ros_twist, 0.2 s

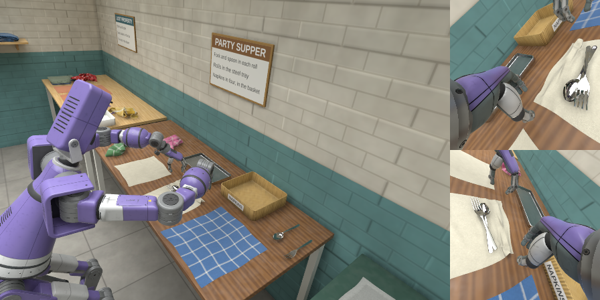R 659 -119 96, 2 -2 -100, 64 76 0, 26, tips 15 26 124, 21 67 126, 4 68 125, -13 68 122. L 653 154 70, 2 3 -100, -90 44 -1, 50, tips 15 -16 124, 21 -80 125, 4 -81 125, -12 -81 122. Base. Camera -7 -1060 937, 57 68 -46, 79 -61 7

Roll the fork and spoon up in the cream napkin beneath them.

right_twist: {linear: {x: 0.006, y: 0.015, z: -0.023}, angular: {x: -0.04, y: -0.05, z: 0.18}}
right_gripper: {position: 0.026}
right_thumb: {thumb_x: 0.000, thumb_y: 0.000, thumb_z: 0.000}
right_index: {index_x: 0.000, index_y: 0.000, index_z: 0.000}
right_middle: {middle_x: 0.000, middle_y: 0.000, middle_z: 0.000}
right_ring: {ring_x: 0.000, ring_y: 0.000, ring_z: 0.000}
left_twist: {linear: {x: 0.014, y: -0.022, z: -0.011}, angular: {x: 0.04, y: -0.03, z: -0.44}}
left_gripper: {position: 0.031}
left_thumb: {thumb_x: 0.000, thumb_y: -0.024, thumb_z: 0.000}
left_index: {index_x: 0.000, index_y: 0.037, index_z: 0.000}
left_middle: {middle_x: 0.000, middle_y: 0.040, middle_z: 0.000}
left_ring: {ring_x: 0.000, ring_y: 0.040, ring_z: 0.000}
cmd_vel: {linear: {x: 0.000, y: 0.000}, angular: {z: 0.00}}
